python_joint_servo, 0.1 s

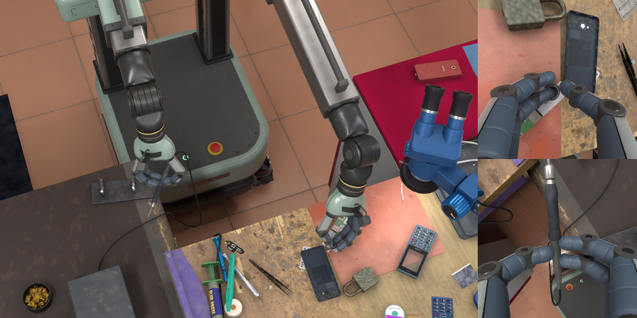R joints 3 76 27 -1 -58 120, 561 -197 138, 32 -2 -95, -51 -85 -15, 5, tips 0 -12 129, 12 10 131, -12 9 130. L joints 2 78 274 21 -57 80, 817 122 113, 37 -29 -88, -6 -95 29, 5, tips 0 11 145, 12 -10 146, -12 -11 147. Torso joints 647. Camera 1402 -342 1737, -46 18 -87, 34 94 1
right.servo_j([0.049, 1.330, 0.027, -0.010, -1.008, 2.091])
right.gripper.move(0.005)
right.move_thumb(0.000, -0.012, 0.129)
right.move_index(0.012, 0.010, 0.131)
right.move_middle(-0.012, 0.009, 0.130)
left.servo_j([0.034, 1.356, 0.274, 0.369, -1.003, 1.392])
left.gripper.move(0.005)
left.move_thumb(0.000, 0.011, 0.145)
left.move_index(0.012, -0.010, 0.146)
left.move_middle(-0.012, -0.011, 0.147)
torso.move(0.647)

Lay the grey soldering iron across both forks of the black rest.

right.servo_j([0.109, 1.297, 0.018, -0.017, -0.999, 2.415])
right.gripper.move(0.000)
right.move_thumb(0.000, -0.008, 0.126)
right.move_index(0.012, 0.006, 0.128)
right.move_middle(-0.012, 0.006, 0.129)
left.servo_j([0.033, 1.352, 0.274, 0.371, -1.000, 1.391])
left.gripper.move(0.007)
left.move_index(0.012, -0.011, 0.147)
left.move_middle(-0.012, -0.015, 0.149)
